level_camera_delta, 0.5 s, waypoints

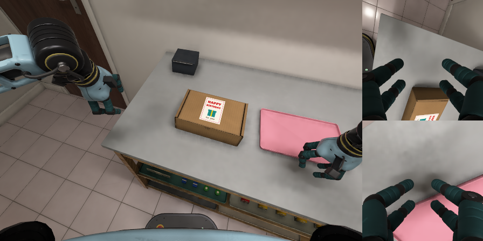R 403 476 168, 2 100 2, -72 0 70, 24, tips 19 -20 131, 19 20 131, -19 20 131, -19 -20 131. L -206 355 328, 1 94 34, 1 -34 94, 54, tips 19 35 131, 19 -35 131, -19 -35 131, -19 35 131. Base. Head 1 55. Camera 1346, 0 82 58, 100 0 0

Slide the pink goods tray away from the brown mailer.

R500500500500500500499i500500500m500500501r500500500 L500500500500500500501t500500500i500500500m500500500r500500500 B481454666
